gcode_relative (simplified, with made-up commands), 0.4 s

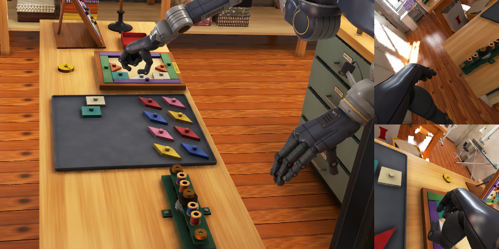R 520 -499 62, 5 -3 -100, 85 -53 6, 10, tips 18 29 107, 17 65 108, 6 44 74, -10 41 65, -21 39 59. L 336 347 252, 0 0 -100, -100 0 0, 96, tips 15 12 123, 21 -106 124, 4 -106 125, -13 -107 122, -28 -104 102. Base. Camera 812 1149 827, -25 -84 -49, -97 23 10

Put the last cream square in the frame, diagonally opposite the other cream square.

T1 G91 G1 X77.4 Y53.6 Z-0.4 A0.2 B0.3 C-7.9 S10.1
T1 M100 (ring) 0.0 -0.7 0.9
T2 G91 G1 X-0.3 Y-0.1 Z0.1
